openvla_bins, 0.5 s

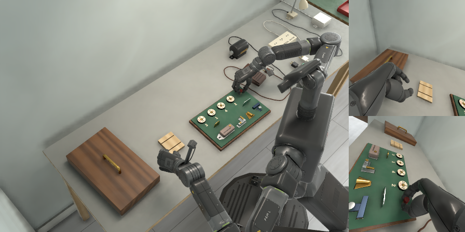R 338 -127 1814, -3 71 70, -97 14 -18, 8, tips 15 34 124, 24 56 125, 7 59 125, -10 43 56, -22 41 51. L -14 145 1428, 13 -12 98, 98 18 -10, 7, tips 15 -31 125, 15 -63 125, 6 -44 74, -10 -41 66, -22 -40 59. Base. Camera 1406, 3 -61 -80

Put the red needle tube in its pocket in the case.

128 126 131 111 126 128 0 129 126 129 129 129 129 127 129 128 128 128 128 128 128 128 128 128 128 128 128 128 18 128 128 128 128 128 128 128 128 128 128 128 128 128 128 128 128 128 128
